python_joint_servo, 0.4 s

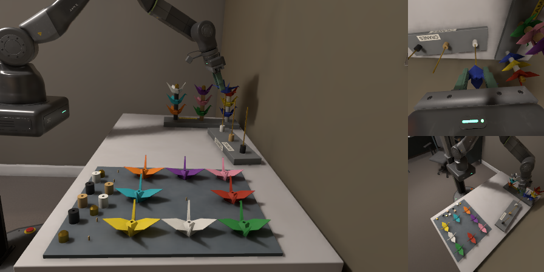R joints -18 55 61 -5 42 12, 765 151 219, 38 6 -92, -17 99 0, 34. Torso joints 529. Base. Camera 598 -1026 381, 9 95 -31, 99 -7 7
arm.servo_j([-0.321, 0.953, 1.059, -0.092, 0.734, 0.209])
arm.gripper.move(0.034)
torso.move(0.529)
base.move(0.000, 0.000, 0.000)

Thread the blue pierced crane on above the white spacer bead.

arm.servo_j([-0.322, 0.982, 1.066, -0.102, 0.701, 0.229])
